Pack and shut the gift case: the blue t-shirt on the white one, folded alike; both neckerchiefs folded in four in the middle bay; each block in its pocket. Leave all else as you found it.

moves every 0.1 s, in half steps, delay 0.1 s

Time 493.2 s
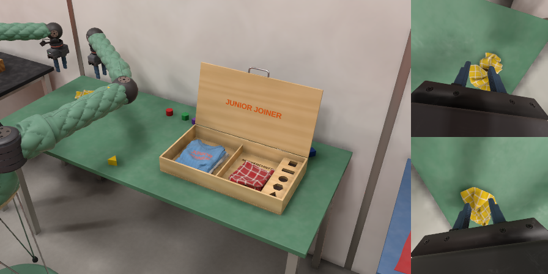C535 R366747755501600500451500413036e417707640 L307749777500600499547500588036e193680723

R519498489500488500500 L532528478502478501500
R521496490500486500500 L535534475500474500500e542514513
R522496488500486500500e501502498 L537538474500470500500e546512514
R520496487502486501500e503500499 L535536475500470500500
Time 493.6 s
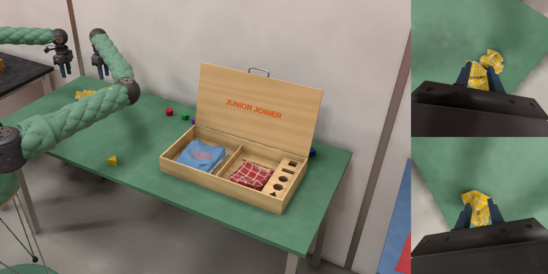C535 R371748754501600500460500408036e420707637 L315757773500600500529500596036e198681725

R520496487502486501500 L534534474501472498500
R519498489500484500500 L533532476501472498500
R519496489500484500500 L532532478500470500500
R518496491500486500500 L529532481500470500500
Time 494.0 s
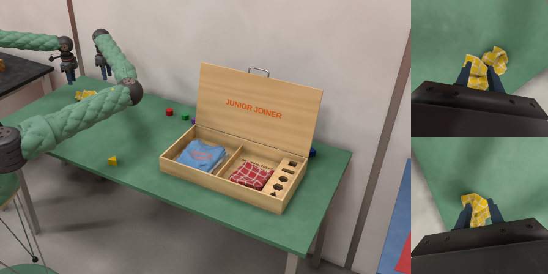C535 R375747752500600500471500404036e423706635 L322765768500600500507500600036e204684727

R518498491500486500500 L525528483500472500500e539514509
R514498490500484500500 L523528484500470500500e538512508
R511496491500486500500 L519524486500470500500e538514508
R510496492500486500500 L515522488500472500500
